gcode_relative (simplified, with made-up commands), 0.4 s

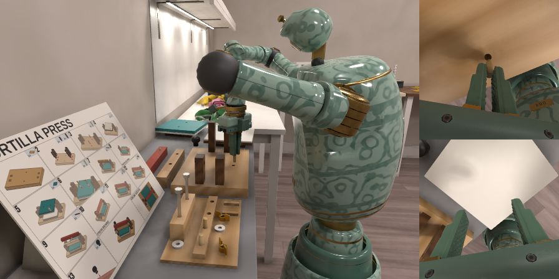R 389 -278 181, 1 0 -100, -58 -81 0, 56. L 360 50 80, -1 1 -100, -64 -77 0, 9. Base. Camera 318 975 397, 13 -95 -29, -99 -13 -1

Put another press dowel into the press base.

T2 G91 G1 X3.0 Y0.0 Z-12.0 A0.0 B0.0 C0.0 S0.0
